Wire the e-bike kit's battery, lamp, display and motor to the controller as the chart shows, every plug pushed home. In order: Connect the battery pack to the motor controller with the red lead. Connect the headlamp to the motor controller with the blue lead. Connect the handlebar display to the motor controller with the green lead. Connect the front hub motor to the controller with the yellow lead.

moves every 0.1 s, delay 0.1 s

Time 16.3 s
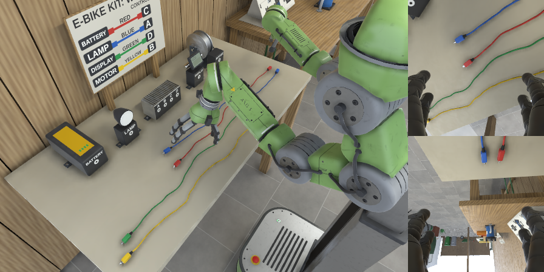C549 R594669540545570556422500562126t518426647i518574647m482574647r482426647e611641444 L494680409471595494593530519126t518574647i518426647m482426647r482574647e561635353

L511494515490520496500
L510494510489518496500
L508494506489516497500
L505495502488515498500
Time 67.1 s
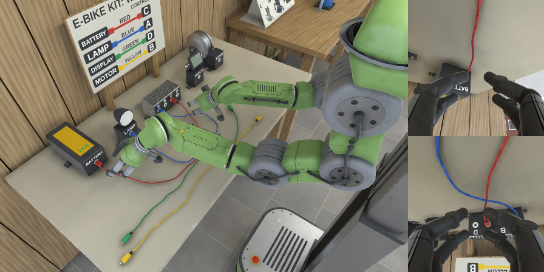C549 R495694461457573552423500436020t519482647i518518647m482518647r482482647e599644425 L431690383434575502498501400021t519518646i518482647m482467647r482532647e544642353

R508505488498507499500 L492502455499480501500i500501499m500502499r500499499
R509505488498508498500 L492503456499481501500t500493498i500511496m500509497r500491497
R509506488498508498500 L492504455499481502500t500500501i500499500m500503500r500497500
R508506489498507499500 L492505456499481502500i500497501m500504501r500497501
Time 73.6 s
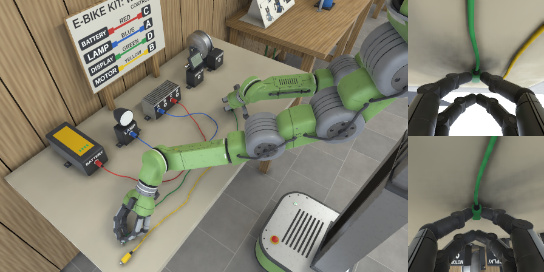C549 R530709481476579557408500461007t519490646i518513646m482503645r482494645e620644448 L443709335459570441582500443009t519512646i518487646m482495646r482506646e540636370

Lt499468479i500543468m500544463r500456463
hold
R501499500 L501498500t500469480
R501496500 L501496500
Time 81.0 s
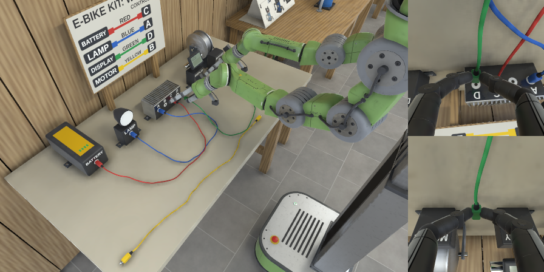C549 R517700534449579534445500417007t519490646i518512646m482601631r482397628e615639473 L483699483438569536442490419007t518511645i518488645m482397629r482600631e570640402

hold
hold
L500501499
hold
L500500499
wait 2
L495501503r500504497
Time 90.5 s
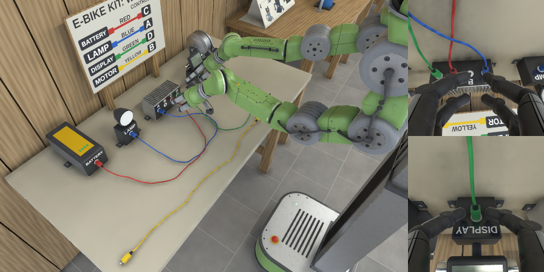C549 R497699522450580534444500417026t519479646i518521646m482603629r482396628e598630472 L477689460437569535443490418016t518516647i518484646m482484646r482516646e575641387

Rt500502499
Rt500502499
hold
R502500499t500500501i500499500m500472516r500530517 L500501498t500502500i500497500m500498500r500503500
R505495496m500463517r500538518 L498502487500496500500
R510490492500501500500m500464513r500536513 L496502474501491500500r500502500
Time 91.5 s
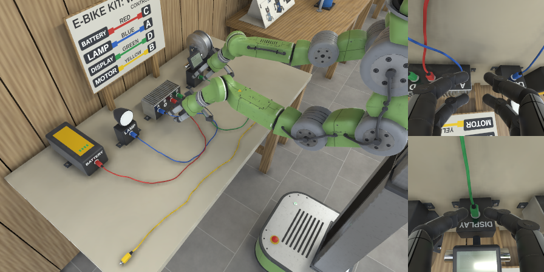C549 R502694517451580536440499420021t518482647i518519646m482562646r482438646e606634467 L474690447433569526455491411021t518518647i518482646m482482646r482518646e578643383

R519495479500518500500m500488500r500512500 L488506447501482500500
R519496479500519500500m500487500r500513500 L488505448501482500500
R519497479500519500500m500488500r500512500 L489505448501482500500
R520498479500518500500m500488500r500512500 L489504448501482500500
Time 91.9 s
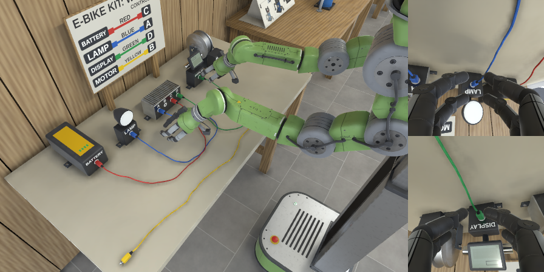C549 R512690507463579548420500439021t518482647i518519646m482545646r482456646e611636459 L468692421428569508482493402021t518518647i518481646m482482646r482518646e580644378

R520500478500518500500m500488500r500512500 L490504447500482500500
R520500478500519499500m500488500r500512500 L490504447500482500500
R519501478500519499500m500488500r500512500 L489505447501482500500
R519502478500519499500m500488500r500512500 L489505447501482500500
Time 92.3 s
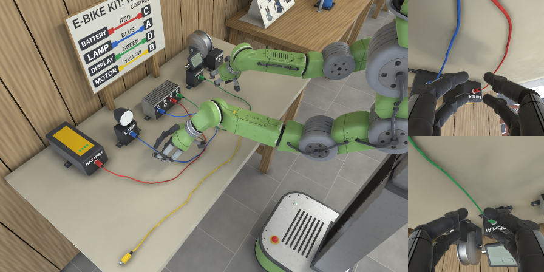C549 R521689499477579556407499462021t518482647i518519646m482530647r482470647e612636454 L464693399429569491508495400021t518518647i518481646m482482646r482518646e580644376

R519503477501519500500t500507498i500490497m500492498r500508498 L489505447500482501500
R519502477501518500500t500500501i500500501m500499500r500501500 L490504448500482501500
R520504477500518499500t500501500i500499500m500498500r500502500 L490504447501482501500
R519504478500519499500t500496501i500504502r500501501 L490504447501482500500
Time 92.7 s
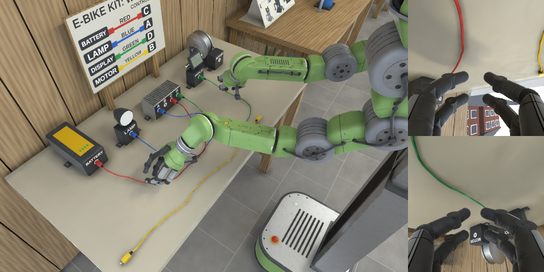C549 R529690489492579561401499488013t518485646i518514645m482520646r482481646e611635450 L459696376433569474533496406021t518518647i518481646m482482646r482518646e575644374

R519505477500519500500t500498500 L489504448501482500500
R519505477500519500500i500502500 L489505448500482501500
R519507477500519499500i500501500 L490504447500482501500
R519507477499518499500 L491504448501483501500
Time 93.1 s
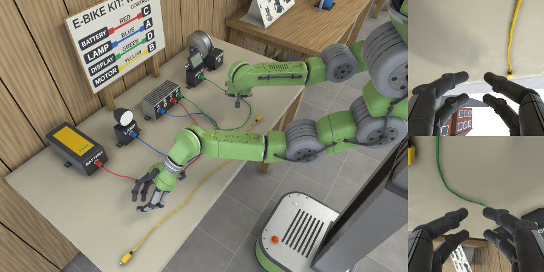C549 R538692480508579561401499514020t518482647i518518647m482519646r482481647e609632446 L454697353441570458556498418021t518518647i518481646m482482646r482518646e567643372

R519507477499519500500 L491503452501484501500
R519508477500519500500 L492503459500486501500
R519508477500519499500 L495501471500491500500
R519510478500518499500 L498501483500495500500
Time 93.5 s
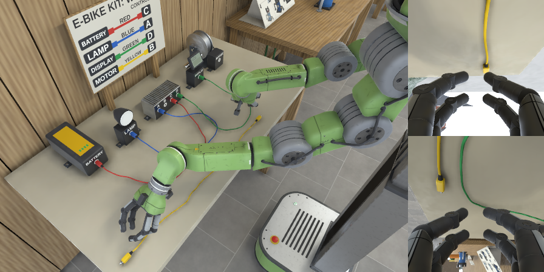C549 R546694470524579557408499540021t518482647i518518647m482518646r482482647e606629443 L450699332452569447574500433021t518518647i518481646m482482646r482518646e556641368

R518510480500516500500e494496496 L499501491
R516510482499514500500e497501497 L500500494
R512508487499509500500e500504498 L501500496500499500500e500501499
R508506491 L500500496e497496499
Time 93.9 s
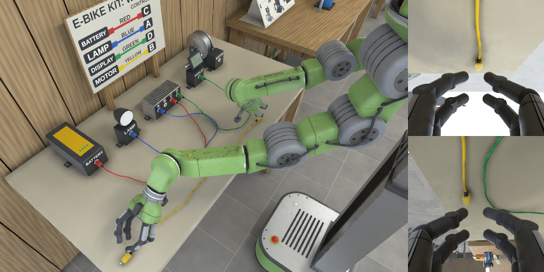C549 R553698461537579550420499560021t518482647i518518647m482518646r482482647e603627441 L450700326454570445577500436021t518518647i518481646m482482646r482518646e554640366

R506505496
hold
L502501500
hold
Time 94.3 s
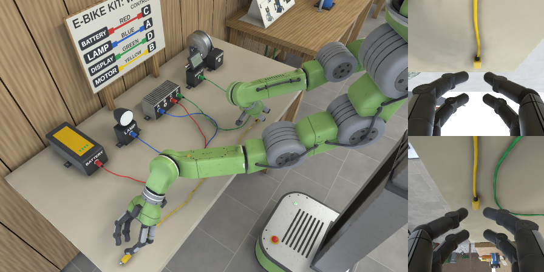C549 R555700459538579548422500562021t518482647i518518647m482518646r482482647e604628441 L449699325455570444578500437021t518518647i518481646m482482646r482518646e553639366

R501500500
hold
R504503503 L499503497
R509507510 L495507491500499500500
R512512514 L493512489
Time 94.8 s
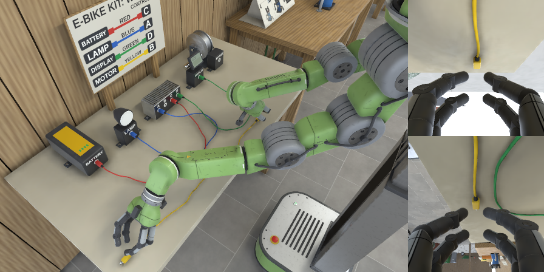C549 R556701460538579548422500562021t518482647i518518647m482518646r482482647e604628441 L449701324455570444578500437021t518518647i518481646m482482646r482518646e552639366

R511517513 L494516490500499501500
R508518509 L497517494
R505515504 L499514497
R503511501 L501509500500500500500
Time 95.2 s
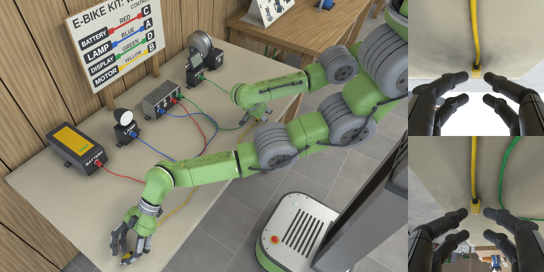C549 R560707465538579548422500562021t518482647i518518647m482518646r482482647e608632443 L446707320455569444579500438021t518518647i518481646m482482646r482518646e547638364

hold
L501500500
hold
hold
Rt500505500i500495500m500496500r500505500 Lt500495500i500504500m500504500r500495500
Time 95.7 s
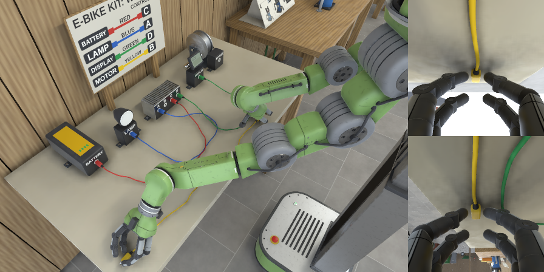C549 R560709465538579548422500562021t518482647i518518647m482518646r482482647e608633443 L446709320456569443579500438021t518518647i518481646m482482646r482518646e546638364

hold
Rt500505500i500495500m500496500r500505500 Lt500495500i500504500m500504500r500495500
Rt500505500i500494500m500496501r500505500 Lt500495500i500504500m500504500r500495500
Rt500501500i500499500m500496501r500505500 Lt500497500i500504500m500504500r500495500
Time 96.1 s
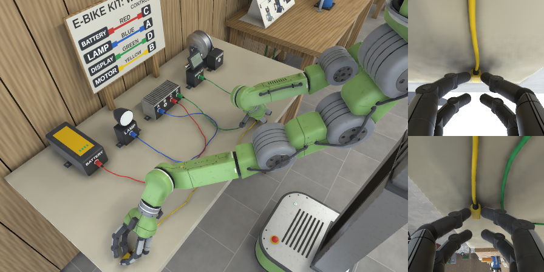C549 R560709465538579548422500562012t518486647i518514647m482515646r482487647e608633443 L446709320456570444579500438013t518513647i518485646m482486646r482513647e546638364

Rm500495500r500505500 Lt500500499i500499500m500504500r500495500
Rt500500499m500494499r500505500 Lm500505500r500495500
Rm500494499r500505500 Lm500505500r500495500
Rm500495500r500504500 Lm500505500r500496500
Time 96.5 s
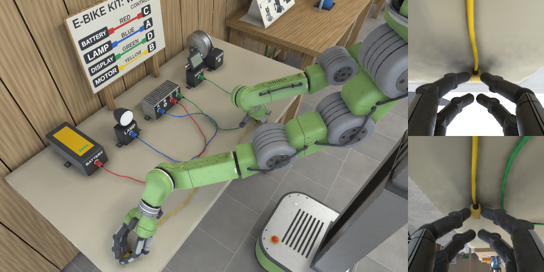C549 R560709465538579548422500562012t518486647i518514647m482509646r482492647e608633443 L446709320456570444579500438013t518513646i518484647m482491647r482508647e546638364

Rt500507498i500489496m500493497r500508496 Lt500495498i500509497m500507497r500492496
Rt500520491i500471485m500475485r500526484 Lt500482491i500528486m500525485r500474484
Rt500531482i500458471m500461470r500540469 Lt500471483i500541473m500539470r500461469
Rt500533478i500455465m500459465r500542464 Lt500468479i500544468m500542465r500458464
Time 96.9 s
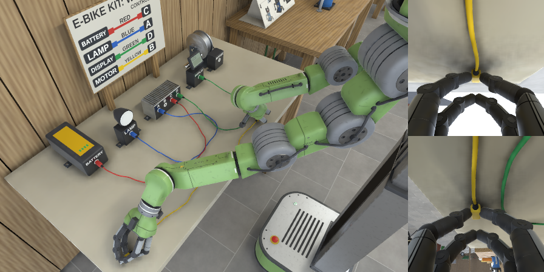C549 R560709465538579548422500562009t518488647i518512647m482506646r482495646e608633443 L446709320456570444579500438009t518512646i518487646m482494646r482505646e546638364

Rt500533478i500454465m500459465r500542464 Li500543469
Rt500532479m500459466r500542465 Lt501469480r500459466
hold
R501500500 L501499500
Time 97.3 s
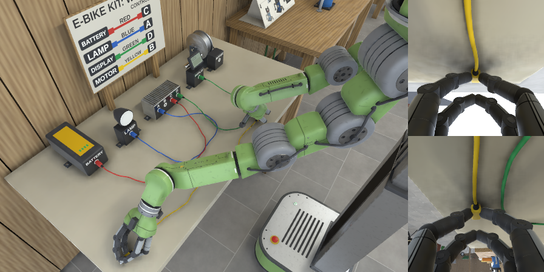C549 R560709465538579548422500562007t518489646i518512646m482505645r482496645e608633443 L446709320456570444579500438007t518510645i518487645m482495645r482504645e546638364

R501498500 L501497500
R501495500 L501494500
R501491500 L502491501
R502489500 L502488501
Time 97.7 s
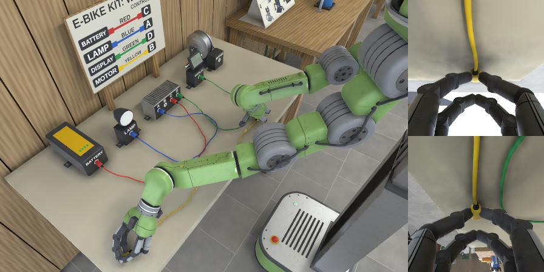C549 R560707465538579548422500562007t518489646i518512646m482505645r482496645e608633443 L446707320455570444578500438007t519510645i518487645m482495645r482504645e546638364

R502487501 L502487500
R502488501 L501487500
R501491500 L501491500
R501495500 L500494500
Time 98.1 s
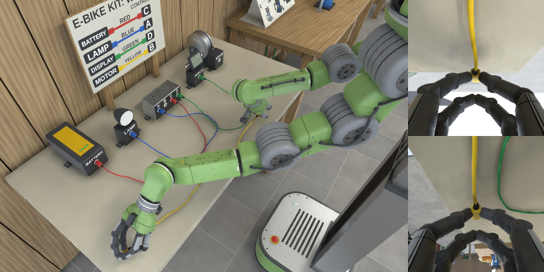C549 R560702465538579548422500562007t518489646i518512646m482505645r482496645e609631444 L446701321455569444578500438007t519510645i518487645m482495645r482504645e548638364

hold
hold
L502500500
hold
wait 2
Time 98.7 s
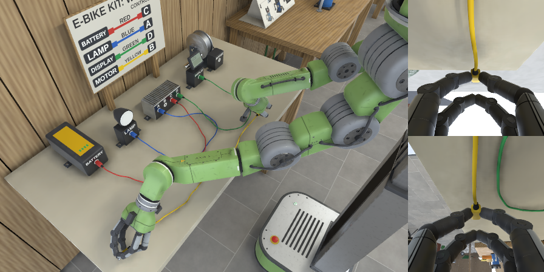C549 R560701465538579548422500562007t518489646i518512646m482505645r482496645e609630444 L446701320455569444579500438007t519510645i518487645m482495645r482504645e548637364

L501500500
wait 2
R502501501 Lt499470481m500505496r500494495
Lm500488502r500511502
Lm500481506r500519506
R501500500 Lm500480505r500520506
Lm500480504r500520504
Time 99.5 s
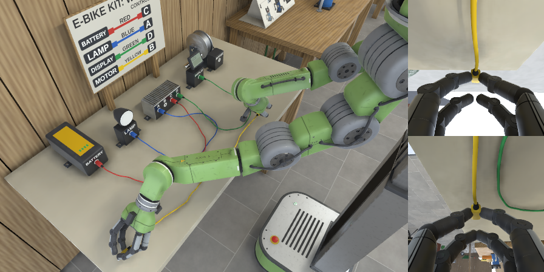C549 R560701465538579548422500562007t518489646i518512646m482505645r482496645e610630444 L446701320456569444579500438007t518510645i518487645m482486647r482512647e548637364

Lm500479502r500521502
Lm500479501r500521501
Lm500479499r500521500
Lm500479498r500521498
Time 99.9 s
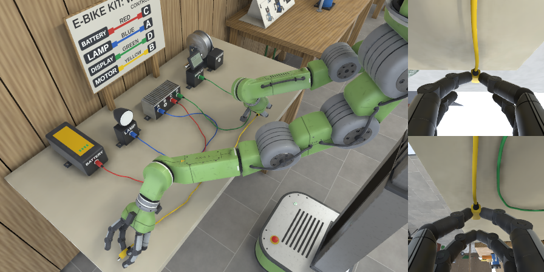C549 R560701465538579548422500562007t518489646i518512646m482505645r482496645e610630444 L446701320456570444579500438007t518510645i518487645m482460652r482538652e548637364

Lm500479496r500521497
Li499543469m500479495r500521495
Li499543469m500480493r500521494
Rm500475485r500526483
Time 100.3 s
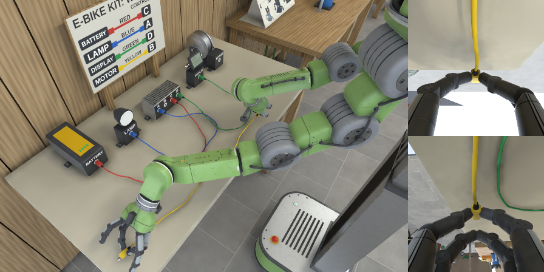C549 R560701465538579548422500562007t518489646i518512646m482505645r482496645e610630444 L446701320456569444579500438007t518510645i518487645m482437649r482561650e548637364

Rm500510501r500491500
Rm500517505r500484504
Rm500520506r500480506
Rm500520504r500480505
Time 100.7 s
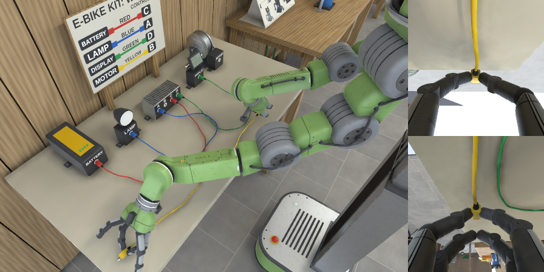C549 R560701465538579548422500562007t518489646i518512646m482512646r482490646e610630444 L446701320456569444579500438007t518510645i518487645m482421643r482578645e548637364

Rm500521503r500480503
Rm500521501r500479501
Rm500521500r500479500
Rm500521498r500479499
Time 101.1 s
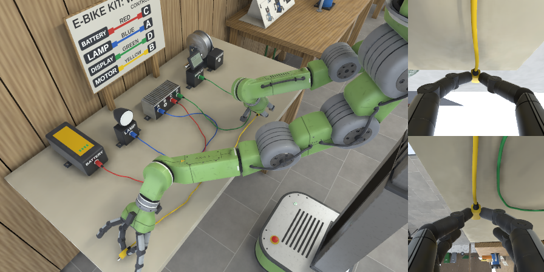C549 R560701465538579548422500562007t518489646i518512646m482538652r482464652e610630444 L446701320456569444579500438007t518510645i518487645m482421643r482578645e548637364

Rm500521497r500479497
Rm500521495r500479496
Rm500521494r500479494
hold
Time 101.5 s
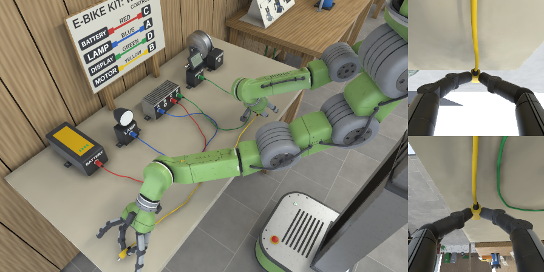C549 R560701465538579548422500562007t518489646i518512646m482563649r482439649e610630444 L446701320456569444579500438007t518510645i518487645m482421643r482578645e548637364

R501500501m500520491r500480491 L501499501m500483491r500519489
R500495504500499500500m500519489r500481490 L503495506500501500500
R499490510500498500500m500519488r500481489 L505491513500502500500m500485491r500518488
R497486519500493500500m500514490r500486491 L508487527500507500500m500488491r500512491
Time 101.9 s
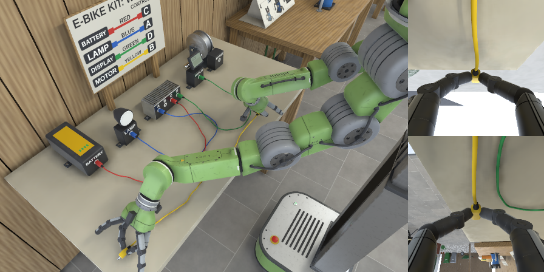C549 R560700466538579548421500562007t518489646i518512646m482587640r482415641e610630444 L446700321455570444578500438007t518510645i518487645m482408637r482592637e549638364

R497485526500487500500r500490493e514509507 L511484539500512500500
R496486530500484500500m500506495r500493494e518513507 L514485547500515501500
R496489532501483500500 L515488550500516501500
R495492533501483500500 L515492551500516500500
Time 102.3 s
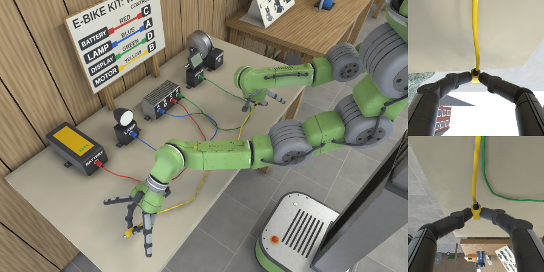C549 R557694476530579553413500549007t518489646i518512646m482601630r482400631e615633447 L450694336447569451568500427007t518510645i518487645m482397629r482603629e559640368

R494494532501482500500 L514494551500517500500
R494496532500482501500 L514496552500517500500
R494498532500482501500 L514497552500517500500
R495499532501482500500 L514498552500517500500
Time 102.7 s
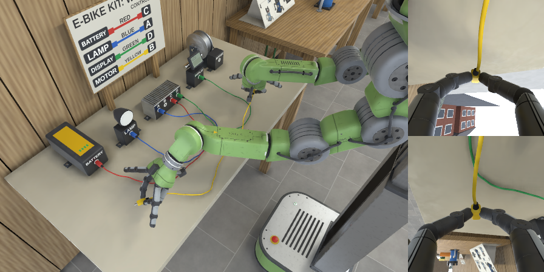C549 R554691490516579559403500525007t518489646i518512646m482603628r482399630e621637450 L455691359437569465548500413007t518510645i518487645m482396628r482603628e571642372

R494500532501482500500 L515499552500517500500
R493500532501483501500 L514500552500517500500
R493501532500483501500 L514501552501517501500
R493502531500482501500 L513501552501517500500
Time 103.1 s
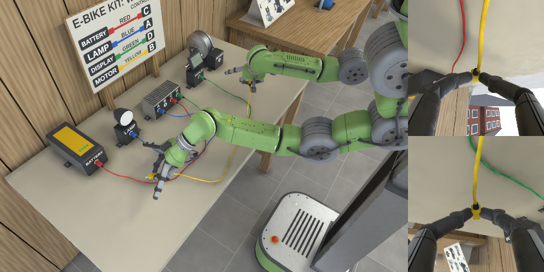C549 R551690504500579562400501500007t518489646i518512646m482603628r482399630e626641453 L461690381430569481526499403007t518510645i518487645m482396628r482603628e579643374

R493503531500482501500 L514502552500517500500
R493504531501482501500 L513502552500517500500
R492504532501482501500 L513504552501517500500
R492505531500482501500 L512504552501517500500
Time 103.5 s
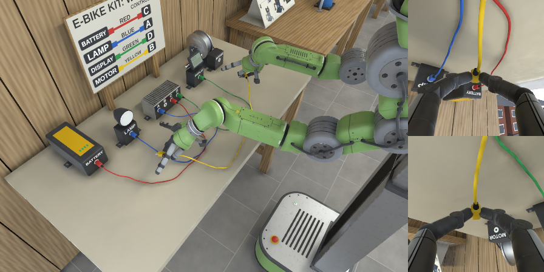C549 R547691517485579559403500474007t518489646i518512646m482603628r482399630e630643457 L466690404428569498502499400007t518510645i518487645m482396628r482603628e582643375

R491505531500482501500 L511505552501517500500
R490506530500482501500 L511505552500517500500
R490506530500483500500 L510505552500517500500
R489507530500483501500 L509506553501517500500
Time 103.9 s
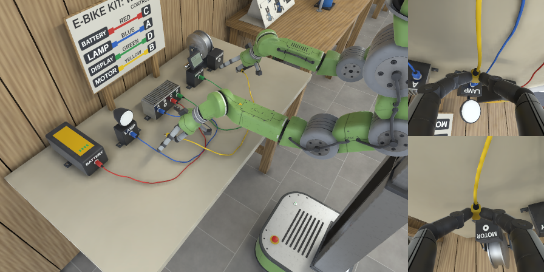C549 R542693530470579553413500450007t518489646i518512646m482603628r482399630e630643461 L471692426429569516478499402007t518510645i518487645m482396628r482603628e581643378

R488509529500482501500 L507508552501517500500
R487509529500482501500 L505508552501517500500
R485509527500483501500 L502510551501517500500
R486510522499486500500 L498511544500515500500
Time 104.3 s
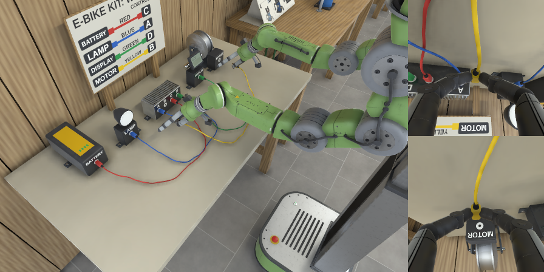C549 R537696543457579544429500430007t518489646i518512646m482603628r482399630e626642470 L474694449435569532455500411007t518510645i518487645m482396628r482603628e576643384

R487509517499489500500 L494510535500512500500
R490506511500493501500 L493508522501507499500
R494504506500496501500 L494505510501503499500
R498502502 L497502502
